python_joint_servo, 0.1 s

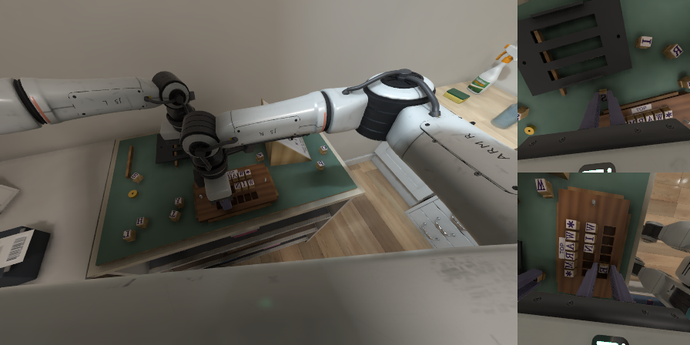R joints 84 1 -97 93 -96 83 -9, 362 74 47, 0 0 -100, -98 -21 0, 29. L joints 91 30 -107 85 -87 74 59, 512 157 40, 0 0 -100, 8 -100 0, 17. Torso joints 355. Base. Head -5 56. Camera 141 -5 511, 56 -4 -83, -8 -100 0
right.servo_j([1.470, 0.010, -1.701, 1.624, -1.681, 1.446, -0.161])
right.gripper.move(0.029)
left.servo_j([1.596, 0.525, -1.865, 1.485, -1.525, 1.293, 1.030])
left.gripper.move(0.017)
torso.move(0.355)
base.move(0.000, 0.000, 0.000)
head.move(-0.079, 0.980)

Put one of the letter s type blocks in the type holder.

right.servo_j([1.510, 0.085, -1.668, 1.687, -1.645, 1.475, -0.179])
left.servo_j([1.621, 0.529, -1.854, 1.514, -1.513, 1.317, 1.060])
left.gripper.move(0.012)
